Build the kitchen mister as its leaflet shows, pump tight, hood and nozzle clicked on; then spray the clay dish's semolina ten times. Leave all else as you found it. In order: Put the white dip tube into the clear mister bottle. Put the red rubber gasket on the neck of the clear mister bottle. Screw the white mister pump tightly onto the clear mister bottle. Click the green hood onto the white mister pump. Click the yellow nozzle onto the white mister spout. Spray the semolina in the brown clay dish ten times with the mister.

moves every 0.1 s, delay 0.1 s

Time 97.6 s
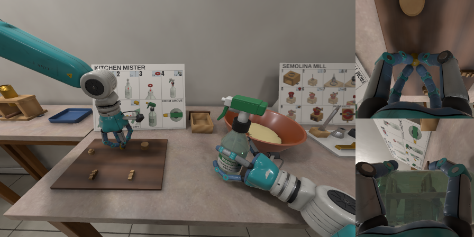C531 R536569311432503573450570450070t500457620i539500621m500540620r459500620e565553201 L451579328500600500568500427026t500521622i519500622m500481622r482500622e392484314 E526531

Ri461505486m490453478r548504479 Li502500501m500498501r497500501
Ri461505486m490453478r548504479
Ri461505486m490453478r548504479
Ri461505486m490453478r548504479 Lt500496501i494500500m500506500r506500500
Ri461505486m490453478r548504479
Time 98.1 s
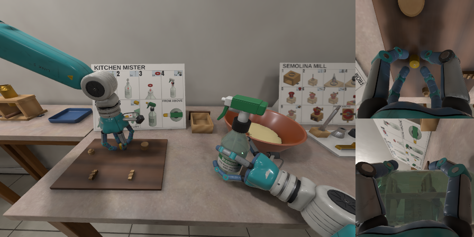C531 R536569311432503573450570450070t500457620i539500621m500540620r459500620e565553201 L451579328500600500568500427032t500522623i523500623m500477624r477500624e392484314 E526531

Ri461505486m490453478r548504479 Lt500495500i494500499m500506499r506500499
Ri461505486m490453478r548504479 Lt500494499i494500499m500506499r507500499
Ri461505486m490453478r548504479 Lt500494500i494500500m500506500r506500500
Ri461505486m490453478r548504479 Lt500495500i495500500m500505500r505500500
Ri461505486m490453478r548504479 Lt500495500i495500500m500505500r505500500
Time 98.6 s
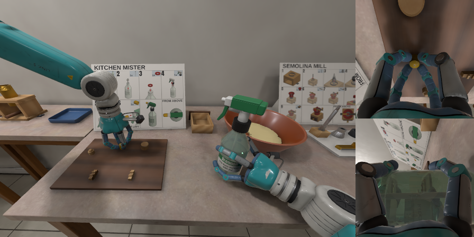C531 R536569311432503573450570450070t500457620i539500621m500540620r459500620e565553201 L451579328500600500568500427015t500514623i515500623m500486623r486500623e392484314 E526531

Ri461505486m490453478r548504479 Lt500494496i491500495m500509495r510500495
Ri461505486m490453478r548504479 Lt500481487i473500481m500527481r527500481
Ri461505486m490453478r548504479 Lt500472477i462500464m500538464r538500464
Ri461505486m490453478r548504479 Lt500470474i460500459m500540459r540500458
Ri461505486m490453478r548504479 Lt500471476i461500461r539500460
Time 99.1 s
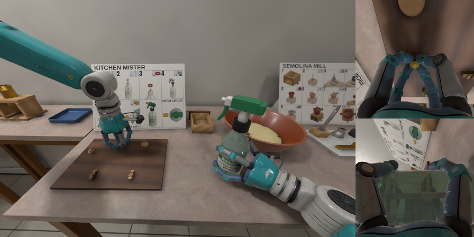C531 R536569311432503573450570450070t500457620i539500621m500540620r459500620e565553201 L451579328500600500568500427010t500511622i512500622m500488622r488500622e392484314 E526531

Ri461505486m490453478r548504479 L500491500m500539461
Ri461505486m490453478r548504479 L500480500r539500461
Ri461505486m490453478r548504479 L503465500498502497500
Ri461505486m490453478r548504479 L507451500494505493500
Ri461505486m490453478r548504479 L513445500488508486500
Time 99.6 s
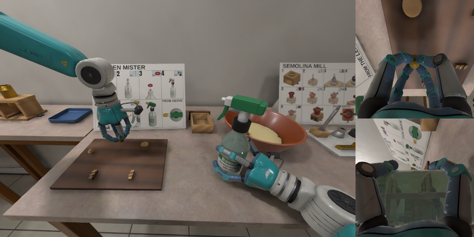C531 R536569311432503573450570450070t500457620i539500621m500540620r459500620e565553201 L453565328505600496566494425010t500511622i512500622m500488622r489500622e389476312 E526531

Ri461505486m490453478r548504479 L520445500483512478500
Ri461505486m490453478r548504479 L528449501481515472500
Ri461505486m490453478r548504479 L535455501480515469500
Ri461505486m490453478r548504479 L542463501481514467500
Ri461505486m489453478r548504479 L548470501483513466500e521527515
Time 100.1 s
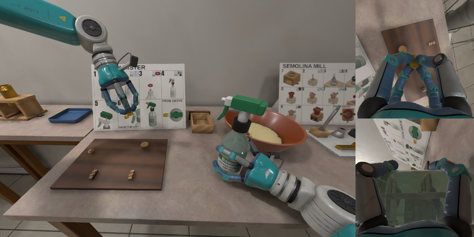C531 R536569311432503573450571450070t500457620i539500621m500540620r459500620e565553201 L470540328545579458530443424010t500511622i512500622m500488622r489500622e388474311 E526531

Rt500532490i461505486m489453478r548504479 L552477500484512465500e527535516
Ri461505486m489453478r548504479 L554482500485510464500
Ri461505486m489453478r548504479 L555488500486508463500
Ri461505486m489453478r548504479 L557493500487505463500
Ri461505486m489453478r548504479 L557497497489503467500
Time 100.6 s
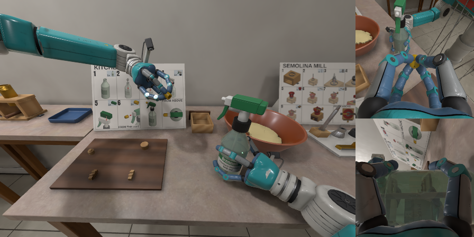C531 R536569311432503573450570450070t500457620i539500621m500540620r459500620e565553201 L500530328571523433471423443010t500511622i512500622m500488622r489500622e408499318 E526531

Ri461505486m489453478r548504479 L556499493492501475500
Ri461505486m489453478r548504479 L548499488496500485500
Ri461505486m489453478r548504479 L533498485498500494500e523510499
Ri461505486m489453478r548504479 L518498487e509502500
Ri461505486m489453478r548504479 L508499493e502501500
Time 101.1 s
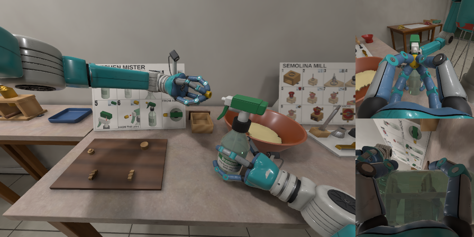C531 R536569311432503573450570450070t500457620i539500621m500540620r459500620e565553201 L521530322573498431451429450010t500511622i512500622m500488622r489500622e426511317 E526531

Ri461505486m489453478r548504479 L502499497e500501500
Ri461505486m489453478r548504479 Le499500500
Ri461505486m489453478r548505479
Ri461505486m489453478r548505479
Ri461505486m489453478r548505479
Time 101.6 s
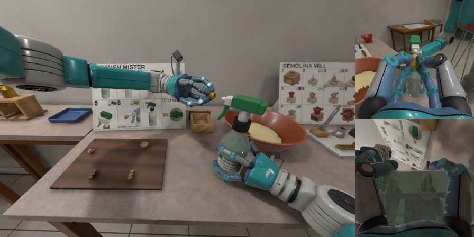C531 R536569311432503573450570450070t500457620i539500621m500540620r459500620e565553201 L522530322573499432452428450010t500511622i512500622m500488622r489500622e426511317 E526531

Ri461505486m489453478r548505479
Ri461505486m489453478r548505479
Ri461505486m489453478r548505479
Ri461505486m489453478r548505479
Ri461505486m489453478r548505479
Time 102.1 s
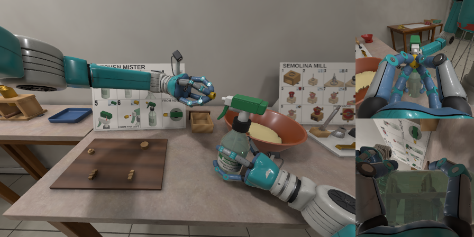C531 R536569311432503573450570450070t500457620i539500621m500540620r459500620e565553201 L522530322573499432452428450010t500511622i512500622m500488622r489500622e426511317 E526531

Ri461505486m489453478r548505479
Ri461505486m489453478r548505479 Lt500472478m500540460
Ri461505486m489453478r548505479 L500498498
Ri461505486m489453478r548505479 L503498495
Ri461505486m489453478r548505479 L506499493501499500500
Ri461505486m489453478r548505479 L507499492
Ri461505486m489453478r548505479 L507498492
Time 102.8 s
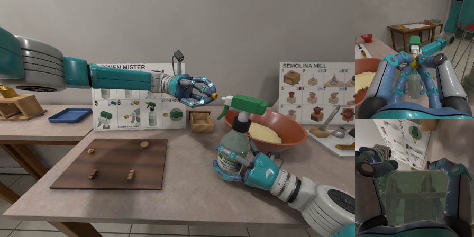C531 R536569311432503573450570450070t500457620i539500621m500540620r459500620e565553201 L524530320573499432452429449010t500511622i512500622m500488622r489500622e426512317 E526531

Ri461505486m489453478r548505479 L505498493
Ri461505486m489453478r548505479 L504498495
Ri461505486m489453478r548505479 L503498496
Ri461505486m489453478r548505479 L504498496501500501500
Ri461505486m489453478r548505479 L507496492502500502500
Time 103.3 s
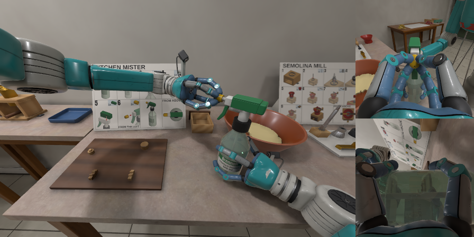C531 R536569311432503573450570450070t500457620i539500621m500540620r459500620e565553201 L526530317574499432452429449010t500511622i512500622m500488622r489500622e426512317 E526531

Ri461505486m489453478r548505479 L511494489503500503500
Ri461505486m489453478r547505479 L513493486504500504500
Ri461506486m490453478r547505480 L514493485504501504500
Ri461506486m490453478r545505481 L511495488503501503500
Ri461506486m490454478r544505482 L508497491
